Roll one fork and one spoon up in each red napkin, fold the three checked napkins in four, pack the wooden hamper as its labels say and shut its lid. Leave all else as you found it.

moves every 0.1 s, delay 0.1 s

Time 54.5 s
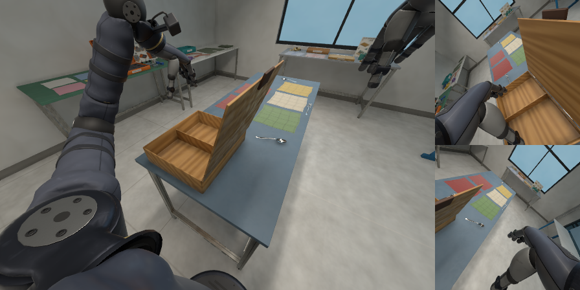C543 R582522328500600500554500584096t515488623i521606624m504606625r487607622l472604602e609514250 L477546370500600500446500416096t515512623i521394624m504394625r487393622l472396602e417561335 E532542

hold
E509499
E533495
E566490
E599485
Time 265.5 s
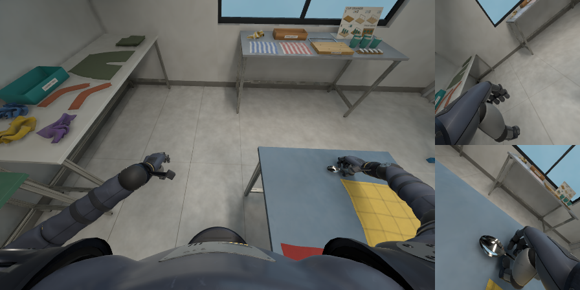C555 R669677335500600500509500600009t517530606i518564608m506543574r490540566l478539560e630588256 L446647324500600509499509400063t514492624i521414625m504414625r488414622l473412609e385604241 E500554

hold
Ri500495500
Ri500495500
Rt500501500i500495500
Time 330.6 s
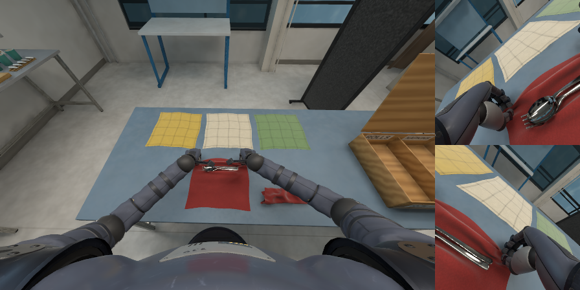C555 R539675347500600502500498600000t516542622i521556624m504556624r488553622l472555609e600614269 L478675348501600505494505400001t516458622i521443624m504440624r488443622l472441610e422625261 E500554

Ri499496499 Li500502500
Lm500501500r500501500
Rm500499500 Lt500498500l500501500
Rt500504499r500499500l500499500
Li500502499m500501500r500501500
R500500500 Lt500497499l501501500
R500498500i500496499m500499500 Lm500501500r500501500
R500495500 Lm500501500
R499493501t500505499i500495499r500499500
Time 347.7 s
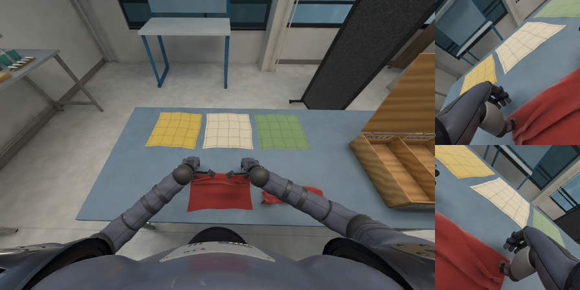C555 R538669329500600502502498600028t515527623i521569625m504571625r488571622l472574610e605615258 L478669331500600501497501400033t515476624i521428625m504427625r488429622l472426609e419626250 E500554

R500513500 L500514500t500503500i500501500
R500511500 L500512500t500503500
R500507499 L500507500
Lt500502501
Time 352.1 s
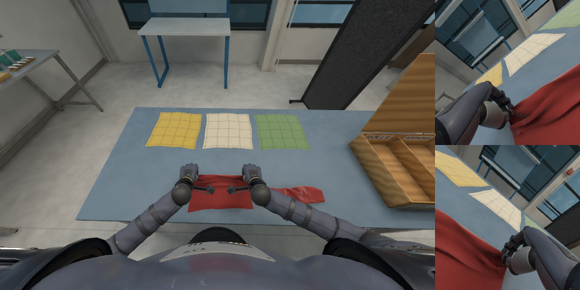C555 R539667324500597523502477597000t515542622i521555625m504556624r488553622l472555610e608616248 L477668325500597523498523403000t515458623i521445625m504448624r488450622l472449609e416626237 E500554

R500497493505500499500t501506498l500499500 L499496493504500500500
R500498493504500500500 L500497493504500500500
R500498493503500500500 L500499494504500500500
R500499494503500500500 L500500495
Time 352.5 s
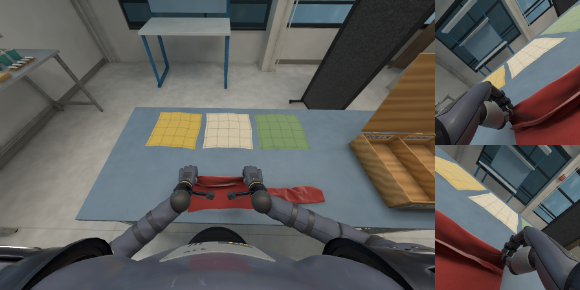C555 R539666321500596529502471596000t515542622i521555625m504555624r488552622l472554610e609616245 L477666322501596529498529404000t515458623i521445625m504448624r488450622l472449609e414625232 E500554

Rt501506498 L500500498501500500500
hold
R501500500
hold
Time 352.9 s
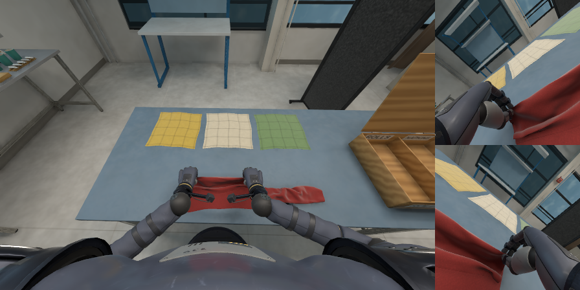C555 R539665320500595531502469595000t515543622i521555625m504555624r488552622l472554610e609616244 L477665322501595531498531405000t515458623i521445625m504448624r488450622l472449609e414625230 E500554

Ri499493498
hold
Rm500499500r500499500
Rt501507498
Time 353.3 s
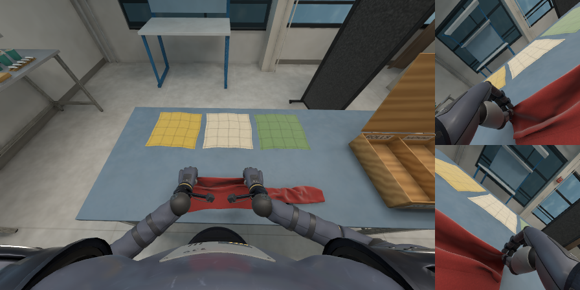C555 R539665320500595531502469595000t515542622i521555625m504555624r488552622l472554610e609616243 L477666322501595531498531405000t515458623i521445625m504448624r488450622l472449609e414625230 E500554

Rl501499500
R500500499501500500500 L500500498501500500500
R500500496502500500500t502508497i500492497m500499500r500499500 L500500495502500500500
R500501493503500500500 L500500493504500500500
R500501491504500500500 L500500492505500500500
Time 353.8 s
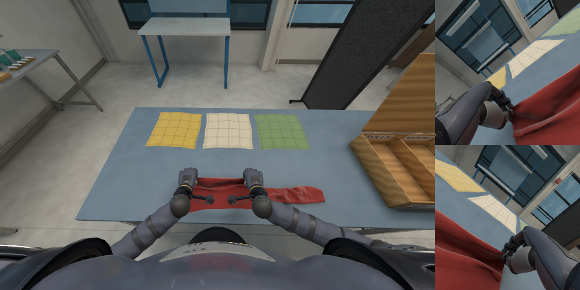C555 R539665319501594533502467594000t515543623i521555625m504554624r488551622l473553610e609616242 L477666320501594533498533406000t515458623i521445625m504448624r488450622l472449609e414625229 E500554

R500501490505500500500l500499500 L500501490505500500500
R500501490506500500500 L500501490505500500500e497496489
R500501490506500500500 L499502489505500500500
R499502488506500499500 L499502489506500500500
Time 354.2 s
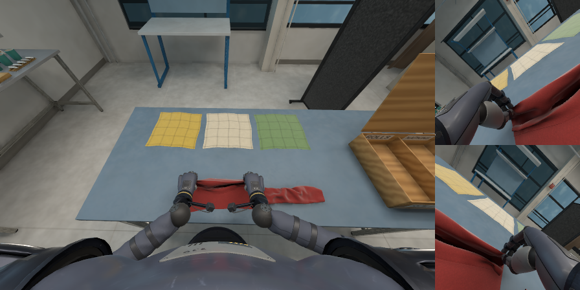C555 R539666315501592540502460592000t515543623i521555625m504554624r488550622l473552610e609616238 L477666317501592540498540408000t515458623i521445625m504447624r488450622l472449609e414624224 E500554

R500504488506500499500 L500503488506500500500
R500505488505500500500 L500505488506500500500
R500507489505500500500 L500507489505500500500
R500509490505500500500 L500509490505500500500
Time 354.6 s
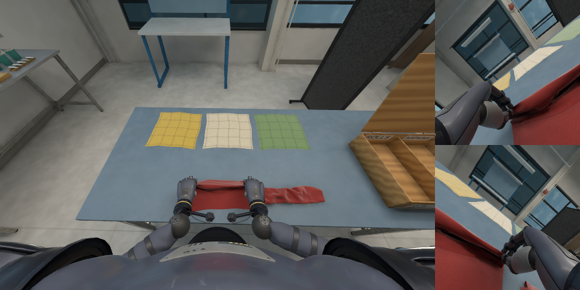C555 R539667311501588547502453588000t515543623i521555625m504554624r488550622l473552610e609616233 L477668312501588548498548412000t515458623i521445625m504447624r488450622l472449609e413623218 E500554

R500509490504500500500 L500509491504500500500
R500508492504500500500 L500508492504500500500
R500506494 L500506494
hold
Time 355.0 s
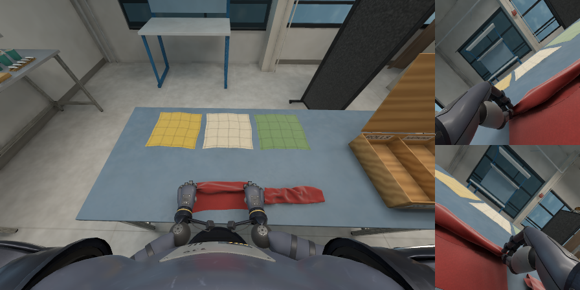C555 R538671307501585553501447585000t515543623i521555625m504554624r488550622l473552610e608617230 L477671308501585553498553415000t515458623i521445625m504447624r488450622l472449609e414622214 E500554

R500500500
hold
hold
hold
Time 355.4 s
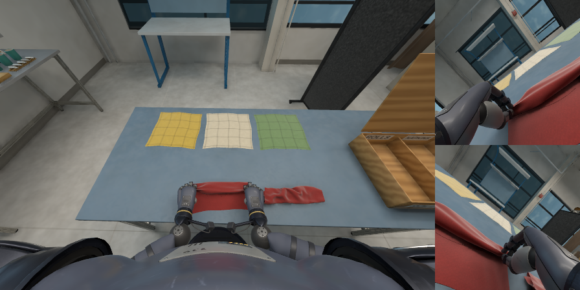C555 R538671307501585553501447585000t515543623i521555625m504554624r488550622l473552610e608617229 L477671308501585553498553415000t515458623i521445625m504447624r488450622l472449609e414622213 E500554

hold
hold
hold
hold
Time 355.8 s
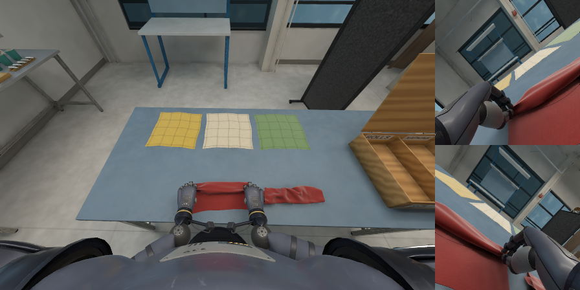C555 R538671307501585553502447585000t515543623i521555625m504554624r488550622l473552610e608617229 L477671308501585553498553415000t515458623i521445625m504447624r488450622l472449609e414622213 E500554

R500501500497500500500 L500501500497500500500
R500503500494500500500 L500502499493500500500
R500503500492500500500 L500502500492500500500
R500502499492500500500 L500503500492500500500i500506498
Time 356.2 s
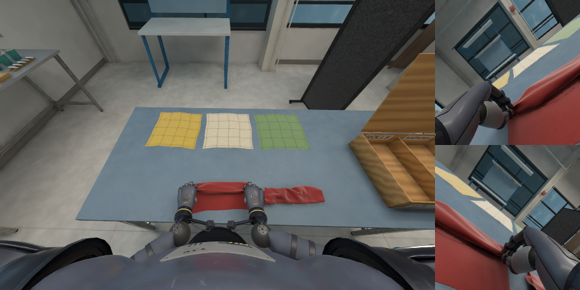C555 R538672307501587549502451587000t515543623i521555625m504554624r488550622l473552610e608617230 L477672308501587549498549413000t515458623i521445625m504447624r488450622l472449609e414622214 E500554

R500501499493500500500t501504499i499495498m500501500r500502500l500502500 L500501499493500500500t501495499i500504499m501500500r500498500l500498501
R500499499494500500500t500496501i499501499m500504501r500507500l499508500e503498506 L500499499494500500500t500503501i500499500m500495501r500493500l499493501
R500499499494500500500t500489502i500507500m500509501r500511500l499512500 L499499499494500500500t500511501i500493500m500490501r500489500l500489500
R500498499494500500500t500490502i500505500m500505501r500508500l499508500 L500498499494500500500t500509501i500496500m500494501r500492500l500492500
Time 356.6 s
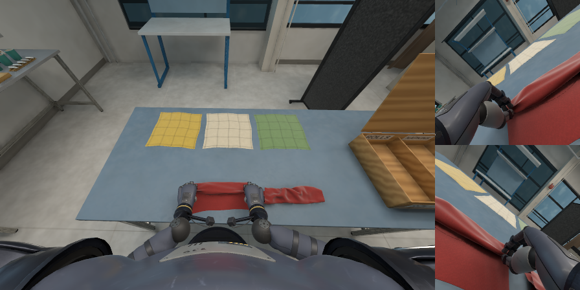C555 R539672306501592539502461592000t515541623i521556625m504557625r488555622l472557610e609616231 L477672307501592539498539408000t515459623i521444625m504444625r488445622l472444610e414622215 E500554

R500498499494500500500t500488501i500510501m500508501r500510500l500510500 L500498499495500500500t500512501i500491501m500491501r500491500l501491500
R500498499495500500500t500495500i500504500m500503500r500504500l501504500 L500498500495500500500t500505500i500496500m500496500r500495500
R500496500495500500500t500494500i500506500m500506500r500506500l501506500 L500497500495500500500t500506500i500494500m500494500r500493500l500493500
R500495501495500500500t500498500i500502500m500502500r500503500l501502500 L500495500495500500500t500502500i500497500m500498500r500497500l500497500
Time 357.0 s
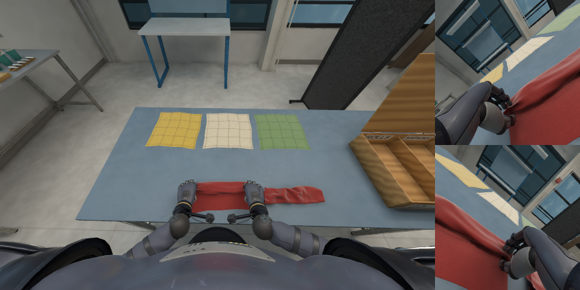C555 R538672305501595531502469595021t515529624i521565625m504564625r488565622l472567610e610616233 L477672307501595531498531405021t515471624i521436625m504435625r488435622l473433610e413622217 E500554

R500493502494500500500t500496500i500504500m500504500r500505500l500504500 L500492501494500500500t500504500i500495500m500496500r500496500l500496500
R500492501493500500500t500497500i500503500m500503500l500503500 L500491502493500500500t500504500m500497500r500497500l500496500
R500491501493500500500t500496500i500504500m500504500r500504500l500504500 L500491502493500500500t500504500i500497500m500496500r500496500l500496500
R500491501492500500500t500497500i500503500m500503500l500503500 L500491502492500501500t500504500i500497500m500496500r500496500l500496500
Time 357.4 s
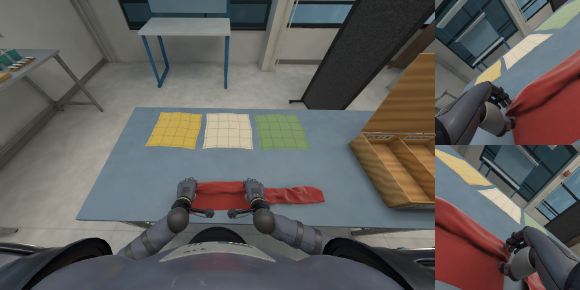C555 R538669305501598522502478598029t515525624i521569625m504569625r488570622l472571610e610615235 L477669307501598522498522403030t515475624i521431625m504431625r487430622l472428610e413623220 E500554

R500491503492500500500t500497500m500503500r500502500l500503500 L500492503492500500500
R500492506492500500500t500497500i500502500m500503500r500502500l500503500 L500492505492500500500t500503500i500497500m500498500r500498500l500498500
R500492512492500500500i500502500m500502500 L500493511492500500500
R500494517493500500500i500502500r500502500 L500493517493500500500m500499500r500499500l500499500
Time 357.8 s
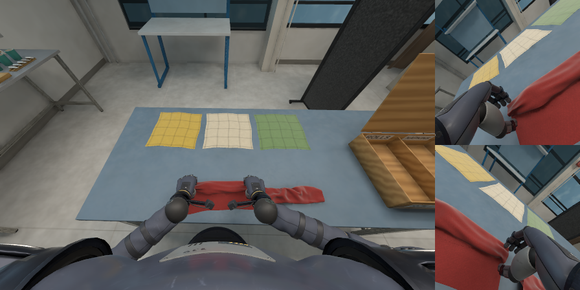C555 R538665307501599510502490599036t515521624i521572625m504573625r488573622l472575610e611615240 L477665308500599511498511401037t515479624i521427625m504427625r487427622l472425610e413624225 E500554

R500495519494500501500 L500495519494500500500
R500496516495500500500e498499518 L501496517495500500500
R500497510497500500500 L501497510497500500500
hold
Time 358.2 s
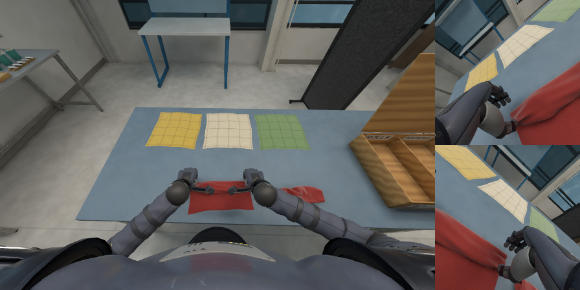C555 R539663313500600502502498600038t515521624i521574625m504574625r488574622l472576610e609615247 L477663315500600502498502400038t515480624i521426625m504426626r487426622l472424610e416626234 E500554

L499500499
hold
hold
hold
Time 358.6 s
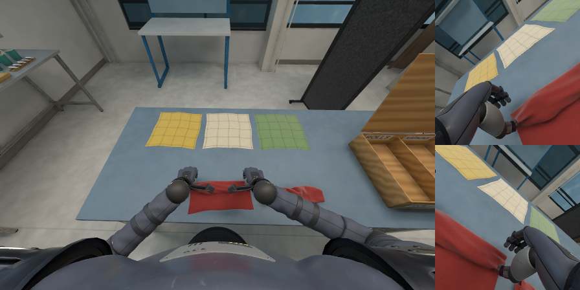C555 R539663314500600502502498600038t515521624i521574625m504574625r488574622l472576610e609615249 L477663315500600502498502400038t515480624i521426625m504426626r487426622l472424610e417626236 E500554

R499503503t500501500i500499500m500499500r500499500l500499500 L501503502t500497500i500502500m500501500r500501500l500501500
R499506506t500502500i500497500m500497500r500497500l500498500 L502507503t500494499i500503499m500502499r500503500l500502500
R498509508t501505500i500498500m500499500 L503510504t500499500i500501500m500501500
R498510508t500502500i500498500m500498500r500498500l500498500 L503511504t500496500i500502500m500502500l500502500
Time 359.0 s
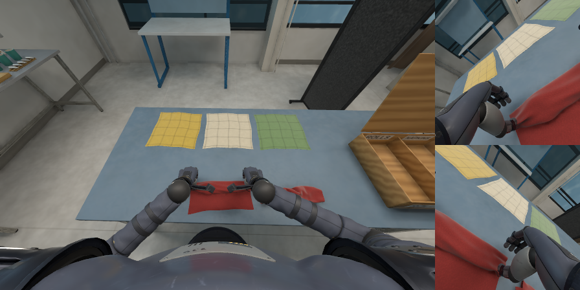C555 R538665315500600502502498600035t515522624i521572625m504572625r488573622l472575610e609615249 L477665316500600502498502400033t515476624i521429625m504428625r487428622l472426610e417627236 E500554

R499512505t500504500i500498500 L502512503t500501500i500499500m499500500
R499513503t500499500i500499500 L501513502t500495500i500502500m500501500
R499514501 L500513501t500502500i500501500m500501500
R500513500 L500513500
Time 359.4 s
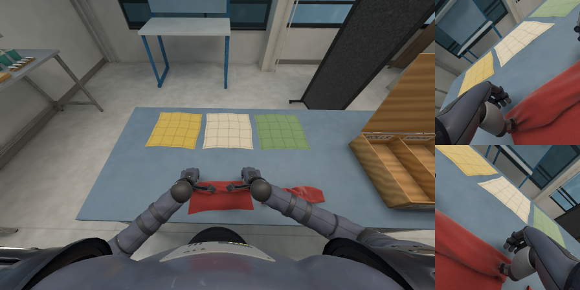C555 R538670318500600502502498600031t515525624i521570625m504570625r488571622l472573610e607617250 L478671317500600502498502400030t515474624i521429625m504429625r487429622l472427610e418627236 E500554

R500511500 L500511500
R500509500 L500509500
R500506500 L500505500
Lt500500501e497500502
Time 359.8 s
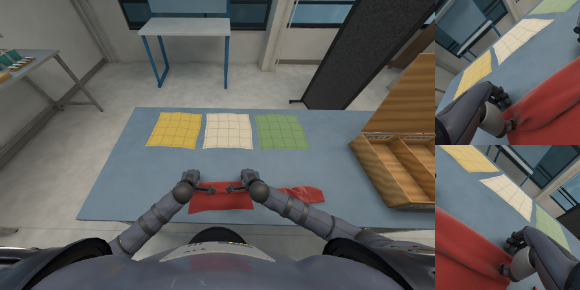C555 R537674318500600502502498600032t515523624i521570625m504570625r488571622l472573610e606618249 L478675318501600502498502400032t515477624i521430625m504429625r487429622l472427610e419627236 E500554

hold
hold
Ri500499500m500499500r500499500 Lm500501500r500501500
Rt501502500i500498500r500494500l500494500 L499503499t501497500i500501500r500506500l500506500
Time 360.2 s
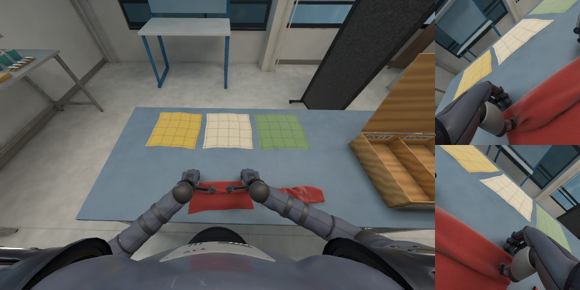C555 R537674318500600502502498600032t515524624i521570625m504570625r488571622l472573610e606618249 L478674318501600502498502400032t515476624i521430625m504429625r487429622l472427610e418627237 E500554

R501503499t501507499i500496499m500498499r500494500 L499503498t501493499i500503500m500502500
R501503498t501500500i500499500m500499500 L499503498t500499500i500499500m500501500
R501503498501500500500t501504500i500498500m500499500r500497500l500497499 L499503498t500496499i500502500m500502500r500502500l501502500
Rt500500501m500498501r499500500l500500499 L499503498501500500500t500499500i500503500m500503500r500499500l501500500
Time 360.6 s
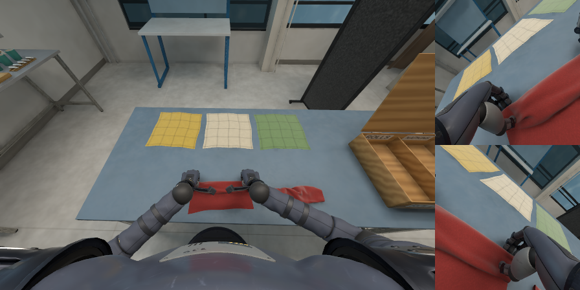C555 R537674317500600502502498600027t515527624i521568625m504569625r488565622l472567610e606618249 L478674317500600502498502400026t515472624i521431625m504431625r487435622l472433610e418627236 E500554

R500502498501500500500i500499500m500499500r500498500l500499500 L499502498i500501500m500501500r500501500l500501500
R500503498t500505499i500497499m500498499r500498500l500498500 L500502498t501495499i500502499m500501499r500502500l500502500
R501503497501500499500t501509498i500495499m500497499r500497500l500497500 L500502498501500501500t500499501i500504500m500505500r500503500l500503500
Ri500495499 L500502498t500499501i500503500m500504500
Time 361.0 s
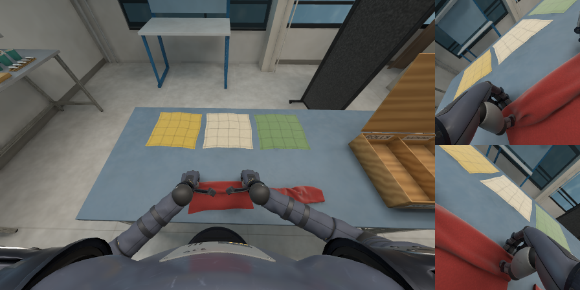C555 R537674317500600503502497600021t515530623i521565625m504567625r488563622l472565609e606618248 L478674316500600503498503400020t515469623i521434625m504433625r487436622l472434610e418627235 E500554

R501502498502501500500m500498500r500498500l500498500 L500502498502500500500t500499501i500503500m500504500r500503500l500503500
Rt500503500i500498500m500498500r500498500 Lt500498500i500504500m500504500
R500501498502500500500t500502500i500498500l500498500 L499502498501500500500t500498501m500504501r500503500l500503500
R500501498t500502500i500497500m500498500r500498500 L499503498502500500500t500498501i500503501
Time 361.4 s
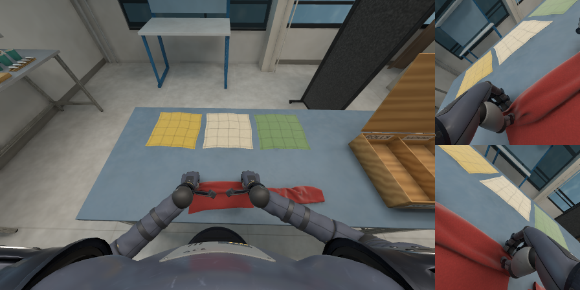C555 R537674316500600505502495600011t516536622i521561624m504564625r487560622l472563609e606618246 L478674315500600505498505400012t515466624i521439625m504439625r487439622l472438610e418627234 E500554

R500502498502500500500t500503500m500497500r500498500l501498500 L500503498502500500500t500499500i500501500m500501500r500505500l500504500
R500502498502500500500i500497500r500498500 L499503497502500500500t501494498i500504499m500503499r500506500l500505500
R500501497502500500500t500503499i500497499m500497499r500498500l500498500 L499503498502500500500t501491497i500506498m500504498l500505500
R501502498502500500500t501503499i500496499r500498500l500497500 L499502499502500500500r500503500
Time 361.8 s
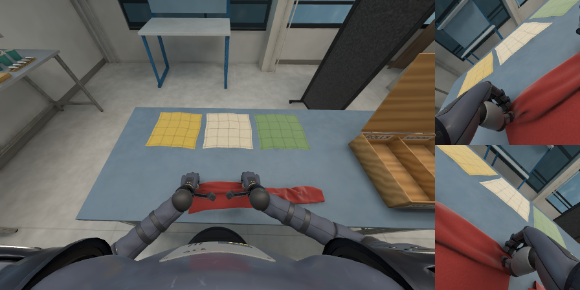C555 R537674315500600508502492600008t515539622i521560625m504562625r487558622l473561609e606618245 L478674315500600508498508400007t515463623i521441625m504441625r487444622l472442610e417627232 E500554

R501502498502500500500i500496499m500497500r500498500 L500501499502500500500
Rm500498500
L500501499501500500500
Ri499495499
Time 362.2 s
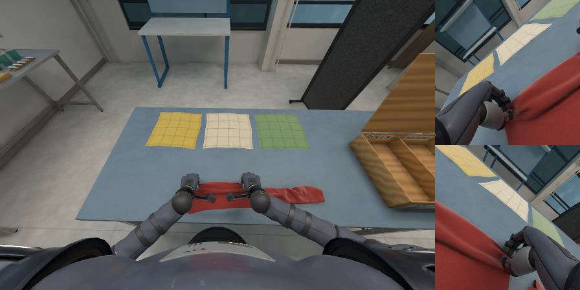C555 R538674314500599511502489599006t516539622i521560625m504560625r487556622l473558609e607618243 L478675314501599510498510401000t516458622i521444624m504444624r487447622l472445610e417626230 E500554

Rt500503500
Rm500498500r500499500
Rl500499500
Rt500503499i500496499m500497499r500498500l500498500
R500502500m500497499
Rt500503499
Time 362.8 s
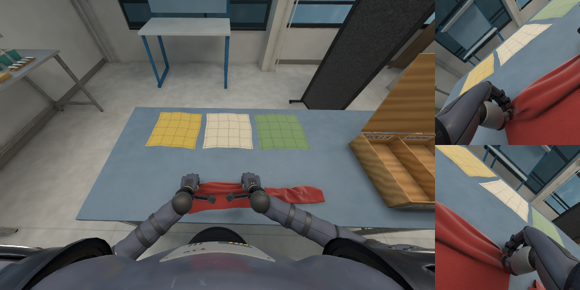C555 R538674314500599511502489599002t516541622i521557625m504559625r487554622l472556609e607618243 L478675314501599511498511401000t516458622i521444624m504444624r487447622l472445610e417626230 E500554

hold
Rt500503499
Ri500496499
Rt500504499 Lt500497499
R500500499t500506498i500495498m500497499r500499500 L499499500t501495499i500504499m500502500
R500497499501500499500l500499500e502498502 L499496500501500500500
R501495499502500499500i500495498 L499494500502500500500t500494498
R502493499502500500500 L500493500502500500500i499505498m500503499r500501500l500501500
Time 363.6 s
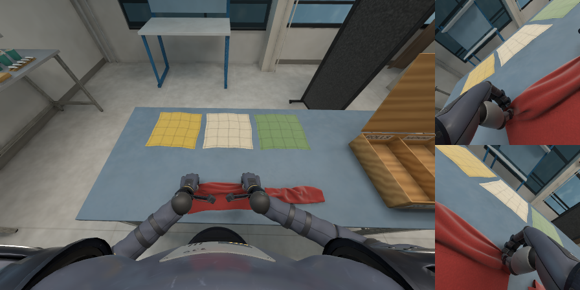C555 R537674314500599511502489599000t516543622i521556625m504556624r487553622l472556609e607617244 L478674314501599511498511401000t516458622i521444625m504445625r487447622l472445610e417626229 E500554

R501492499502500500500 L500492499502500500500t500493498r500502500
R501491499502500500500 L499492499502500500500
R501492498503500500500 L499492499503500500500l500501500
R501492498503500500500 L499492499503500500500i500506498
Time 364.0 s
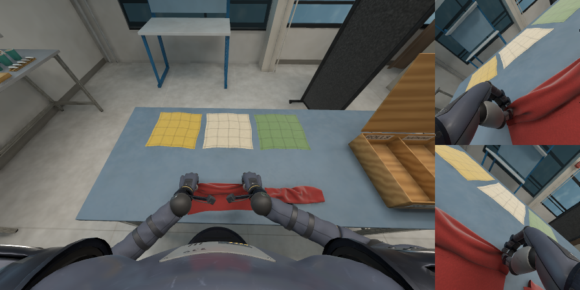C555 R538670314500599515502485599000t516543622i521556625m504555624r487553622l472555609e608617243 L478670314501599515498515401000t515457623i520443625m504446624r487449622l472446610e416626228 E500554

R500492496503500500500 L499492496503500500500i500507498
R500491495504500500500 L499491494504500500500
R500492492504500500500 L500491492504500500500
R501493491504500500500 L500493491504500500500t501493497m500503499l501501500
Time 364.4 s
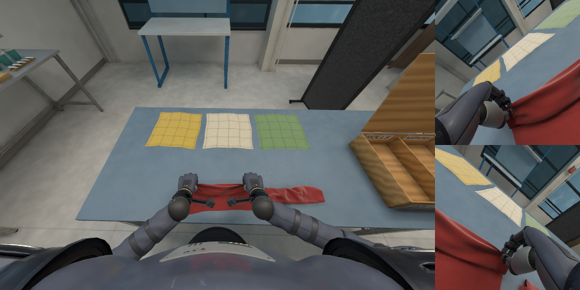C555 R538667312500598520502480598000t516543622i521556625m504555624r487553622l472555609e609616241 L477667312501598520498520402000t515457623i521443625m504446624r487449622l472447610e415625225 E500554

R501495490504500500500 L500495490504500500500r500501500
R500498490504500500500 L499498490504500500500
R500500489504500500500 L499500489504500500500e496496489
R500501488503500500500 L499501488504500500500e496495489
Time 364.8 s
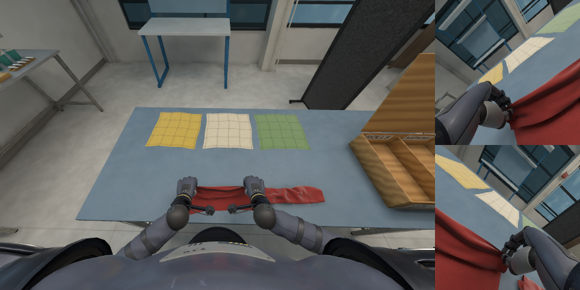C555 R538665308500597526502474597000t516543622i521556625m504555624r487553622l472555609e610615236 L477665308501597526498526403000t516457623i521444625m504447624r487450622l473448610e414623220 E500554

R500501488503500500500 L500501488504500500500
R500501488504500500500 L500501488503500500500
R500501488504500500500 L500501488503500500500
R500501489503500500500 L500501489503500500500
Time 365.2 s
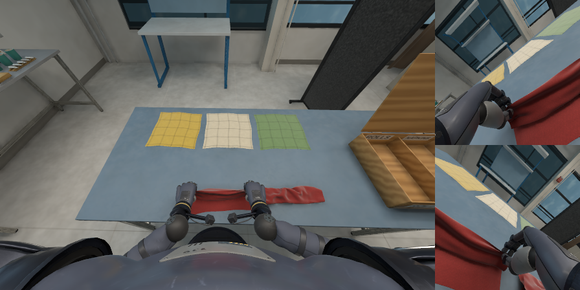C555 R538665304500595530502470595000t516543622i522556625m504555624r487553622l472555609e611615232 L477665304501595530498530405000t516457623i521444625m504447624r487450622l473448610e413621215 E500554

R500502490503500500500e501499495 L500503490503500500500
R500504491e501499496 L500504491503500500500
R500505492502500500500e500499495 L500505492
R500506493502500500500 L499506493501500500500
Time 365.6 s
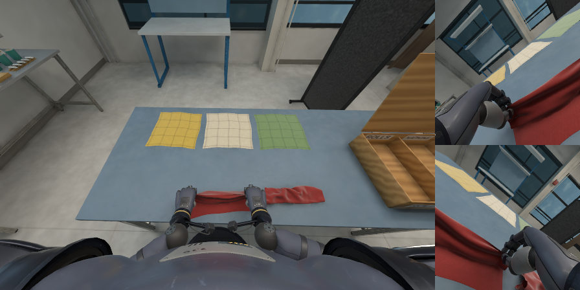C555 R538666300500594534502466594000t516543622i522556625m504555624r487553622l472555609e611614229 L477666299501594534498534406000t516457623i521444625m504447624r487450622l473448610e412619210 E500554

R500507494 L499506494502500500500
R500506494501500500500 L500506494
R500506495502500500500 L500506495501500500500
R500506496 L500506496501500500500
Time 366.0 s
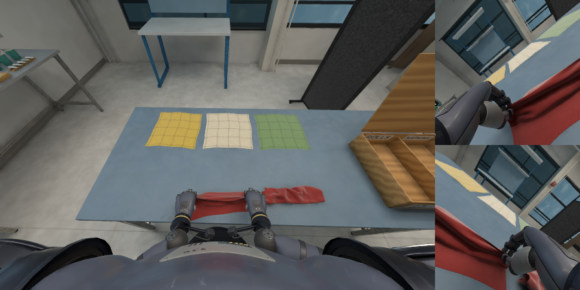C555 R538669297500593537502463593000t516543622i522556625m504555624r487553622l472555609e611614227 L477669296501593537498537407000t516457623i521444625m504447624r487450622l473448610e412618207 E500554

L500504497
R500501499
hold
hold
R500501500499500500500 L500501500499500500500
